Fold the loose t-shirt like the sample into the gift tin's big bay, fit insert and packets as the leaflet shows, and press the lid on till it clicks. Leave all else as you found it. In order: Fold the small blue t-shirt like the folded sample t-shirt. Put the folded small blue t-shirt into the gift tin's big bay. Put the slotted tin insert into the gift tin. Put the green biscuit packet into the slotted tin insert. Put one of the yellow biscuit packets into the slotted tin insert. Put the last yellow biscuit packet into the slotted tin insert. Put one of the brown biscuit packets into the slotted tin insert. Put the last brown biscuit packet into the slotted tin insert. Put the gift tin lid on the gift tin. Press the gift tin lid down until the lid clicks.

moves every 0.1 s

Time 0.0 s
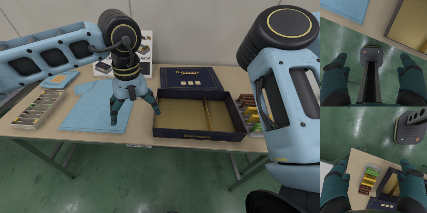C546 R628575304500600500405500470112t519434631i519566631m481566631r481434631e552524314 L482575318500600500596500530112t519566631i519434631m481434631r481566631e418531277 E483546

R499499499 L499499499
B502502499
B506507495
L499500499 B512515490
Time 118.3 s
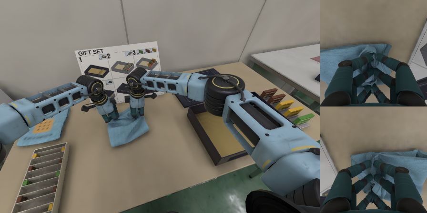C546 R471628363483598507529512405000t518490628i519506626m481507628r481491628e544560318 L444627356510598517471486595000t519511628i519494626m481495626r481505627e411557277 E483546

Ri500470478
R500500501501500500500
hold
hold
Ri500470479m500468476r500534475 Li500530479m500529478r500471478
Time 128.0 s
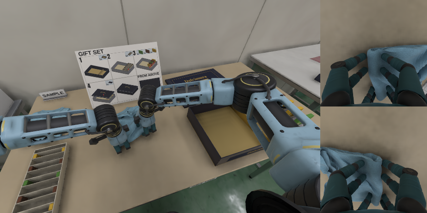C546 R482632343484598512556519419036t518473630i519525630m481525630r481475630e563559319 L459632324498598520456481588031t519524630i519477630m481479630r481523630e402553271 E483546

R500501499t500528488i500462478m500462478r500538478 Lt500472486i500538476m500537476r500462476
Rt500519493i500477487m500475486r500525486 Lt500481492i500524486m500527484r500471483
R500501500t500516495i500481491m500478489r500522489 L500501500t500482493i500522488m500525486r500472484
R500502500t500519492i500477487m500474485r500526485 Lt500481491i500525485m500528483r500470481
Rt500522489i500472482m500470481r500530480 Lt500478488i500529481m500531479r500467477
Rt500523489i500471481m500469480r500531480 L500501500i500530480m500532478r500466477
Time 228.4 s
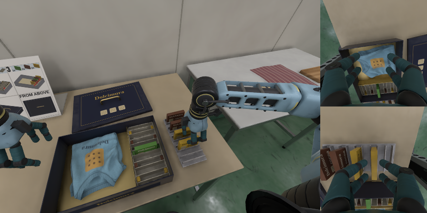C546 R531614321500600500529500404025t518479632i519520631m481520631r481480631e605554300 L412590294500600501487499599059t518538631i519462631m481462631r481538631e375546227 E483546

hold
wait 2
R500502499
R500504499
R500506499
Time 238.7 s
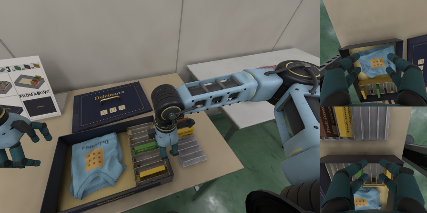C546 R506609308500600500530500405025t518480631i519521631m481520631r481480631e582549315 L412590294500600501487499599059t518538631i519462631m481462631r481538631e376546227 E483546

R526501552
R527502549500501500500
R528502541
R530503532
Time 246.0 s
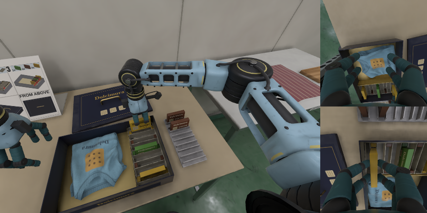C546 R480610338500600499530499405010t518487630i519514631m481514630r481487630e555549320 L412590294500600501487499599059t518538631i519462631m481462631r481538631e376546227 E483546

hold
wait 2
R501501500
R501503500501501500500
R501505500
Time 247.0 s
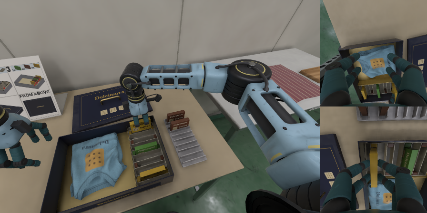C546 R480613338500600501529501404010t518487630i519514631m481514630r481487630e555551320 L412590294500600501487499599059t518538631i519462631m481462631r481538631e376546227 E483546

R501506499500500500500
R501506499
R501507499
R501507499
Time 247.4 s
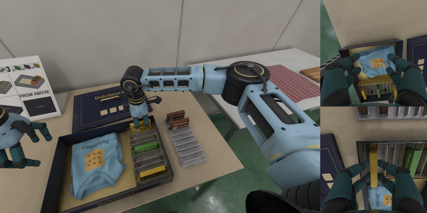C546 R480615338500600501529501404010t518487630i519514631m481514630r481487630e555552320 L412590294500600501487499599059t518538631i519462631m481462631r481538631e376546227 E483546

R501507499
R501506499
hold
hold
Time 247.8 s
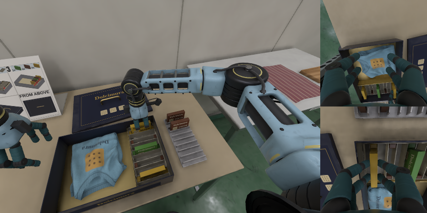C546 R480618338500600501529501404010t518487630i519514631m481514630r481487630e555553320 L412590294500600501487499599059t518538631i519462631m481462631r481538631e376546227 E483546

hold
R502499499
hold
Rt500507497i500488495m500488495r500511495
Rt500502500i500496499m500496499r500504499
Rt500499500i500501500m500501500r500499500
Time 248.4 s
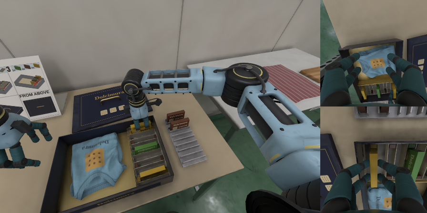C546 R481618338500600501529501404012t518486631i519514631m481515631r481487631e555553320 L412590294500600501487499599059t518538631i519462631m481462631r481538631e376546227 E483546

Rt500497500i500503500m500503500r500497500
Ri500503500m500503500
hold
Rt500499500m500501500r500498500
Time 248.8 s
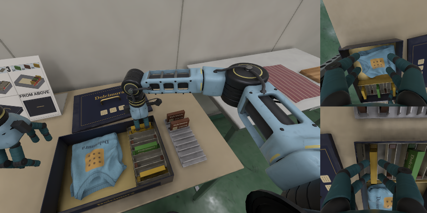C546 R481618338500600501529501404018t518484631i519517631m481518631r481484631e555553320 L412590294500600501487499599059t518538631i519462631m481462631r481538631e376546227 E483546

Rt500498500i500501500r500498500
Rr500498500
Ri500501500m500501500
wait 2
R501493499t500498500i500502500m500502500r500498500
R501486499m500502500r500497500
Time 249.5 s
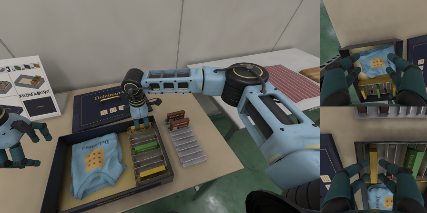C546 R481617338500600501529501404022t518481631i519519631m481519631r481481631e555553320 L412590294500600501487499599059t518538631i519462631m481462631r481538631e376546227 E483546

R504481500i500502500
R508481501
R520483502499499500500
R532487503t500499500
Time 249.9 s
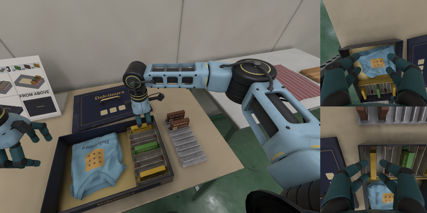C546 R484611338500600500529500404024t518480631i519520631m481520631r481479631e558550320 L412590294500600501487499599059t518538631i519462631m481462631r481538631e376546227 E483546

R541491504499499500500
R545495505
R546498504
R547500503
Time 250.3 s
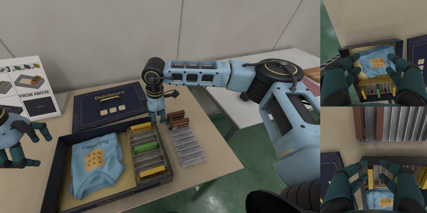C546 R496609340499600500530500405025t518479631i519520631m481520631r481479631e570549319 L412590294500600501487499599059t518538631i519462631m481462631r481538631e376546227 E483546

R546501503
R545502503500501499500
R542502505
R539503506
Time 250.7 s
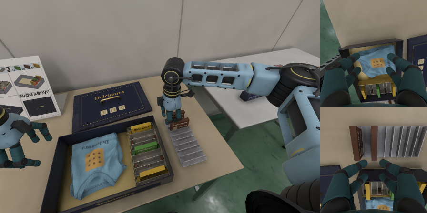C546 R513610341500600500529501404025t518479631i519520631m481520631r481479631e583550315 L412590294500600501487499599059t518538631i519462631m481462631r481538631e376546227 E483546

R534505507
R529509507
R524511506
R519511505
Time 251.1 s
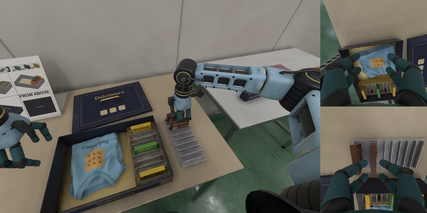C546 R521612344500600500529500404025t518479631i519520631m481520631r481479631e591551311 L412590294500600501487499599059t518538631i519462631m481462631r481538631e376546227 E483546

R512507503
hold
hold
hold
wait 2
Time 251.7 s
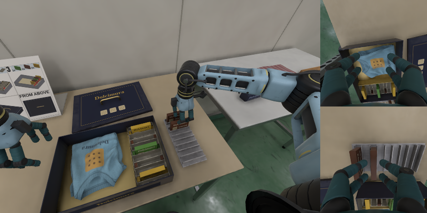C546 R524614345500600500529500404025t518479631i519520631m481520631r481479631e592552310 L412590294500600501487499599059t518538631i519462631m481462631r481538631e376546227 E483546

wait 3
R500501499e499497500
R500503499
R500505499
R500506499499501501500
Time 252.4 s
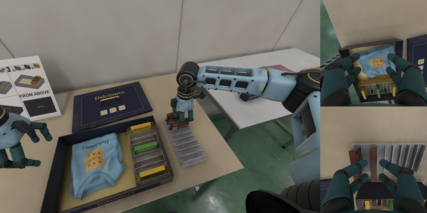C546 R524616345500600500529500404025t518479631i519520631m481520631r481479631e592551310 L412590294500600501487499599059t518538631i519462631m481462631r481538631e376546227 E483546

R500507499
R500507499
R500507499500500500500
R500507499
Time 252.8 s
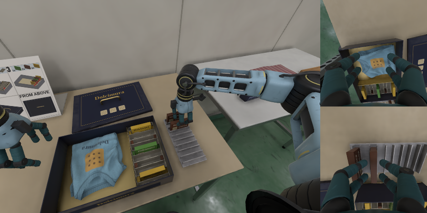C546 R524618345499600499528499404025t518479631i519520631m481520631r481479631e592552310 L412590294500600501487499599059t518538631i519462631m481462631r481538631e376546227 E483546

R500507499
R501507499
R501506499
R501504499
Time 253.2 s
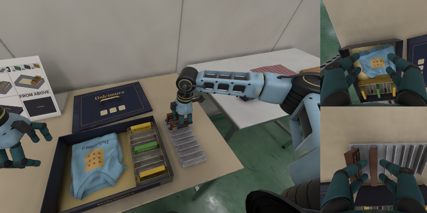C546 R524620345500600499528499404025t518479631i519520631m481520631r481479631e592553310 L412590294500600501487499599059t518538631i519462631m481462631r481538631e376546227 E483546

hold
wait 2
Rt500504500i500495500m500496500r500504500
hold
Ri500495500m500496500r500504500
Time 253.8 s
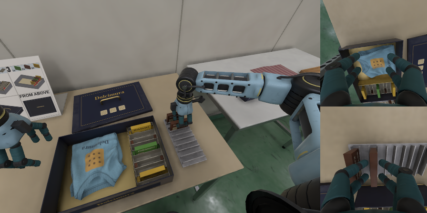C546 R524621345500600499528500404022t518481631i519519631m481519631r481480631e592553310 L412590294500600501487499599059t518538631i519462631m481462631r481538631e376546227 E483546

Rt500504500i500495500m500496500r500504500
Rt500504500i500495500m500496500r500504500
Ri500495500m500496500r500504500
Rt500499500i500500499m500498500r500504500
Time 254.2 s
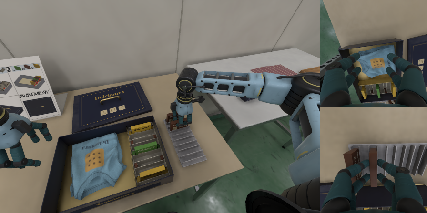C546 R524621345500600499528500404013t518485631i519514632m481515631r481485631e592553310 L412590294500600501487499599059t518538631i519462631m481462631r481538631e376546227 E483546

Rt500502499i500494497m500495498r500504498
Rt500507498i500488495m500489496r500510496
Rt500511496i500482493m500484493r500515493
Ri500484494
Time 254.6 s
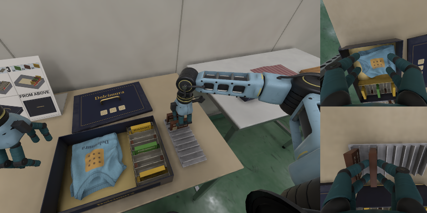C546 R524621345500600499528500404011t518486631i519512631m481513631r481486630e592553310 L412590294500600501487500599059t518538631i519462631m481462631r481538631e376546227 E483546

hold
hold
Ri500485493
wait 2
R500494499
R500488499
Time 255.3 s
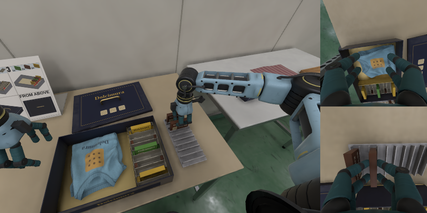C546 R524620344500600499528499404011t518486631i519512631m481513631r481486630e592553310 L412590294500600501487500599059t518538631i519462631m481462631r481538631e376546227 E483546

R500482499
R500478499
R500473499
R498469498
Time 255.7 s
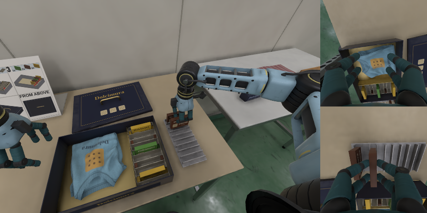C546 R524614345500600500528500404011t518486631i519512631m481513631r481486630e592551310 L412590294500600501487500599059t518538631i519462631m481462631r481538631e376546227 E483546

R496466496
R492465494
R490471491
R487479487
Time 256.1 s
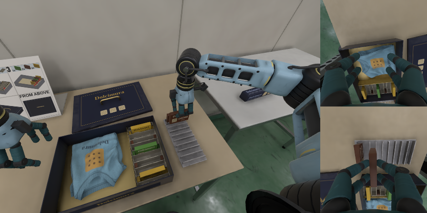C546 R522603343499600500528500404011t518486631i519512631m481513631r481486630e591548310 L412590294500600500487500599059t518538631i519462631m481462631r481538631e376546227 E483546

R484487480
R481491473e492493504
R479493465
R477494459500500500500
